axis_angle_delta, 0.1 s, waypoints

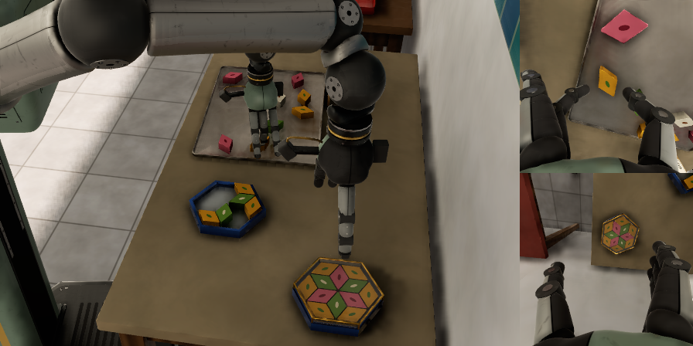R 630 -341 1092, 0 0 -100, 0 100 0, 126, tips 0 -75 145, 23 74 147, 0 74 147, -23 74 147. L 525 180 854, 0 -2 -100, -15 99 -2, 49, tips 0 34 145, 23 -96 135, 0 -33 147, -23 -103 129. Base. Camera 489 -1002 1741, 2 76 -65, 100 -3 0

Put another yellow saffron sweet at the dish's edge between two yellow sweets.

right position: 0.0 0.0 0.0; rotation: -0.38 -0.93 -0.04 0.1
left position: -0.1 0.0 -2.0; rotation: 0.02 0.07 -1.00 1.3; gripper: 2.6; thumb: 0.0 -1.3 0.0; index: 0.0 -0.5 -0.5; middle: 0.0 1.3 0.0; ring: 0.0 0.0 0.0
base: -0.1 0.0 0.0
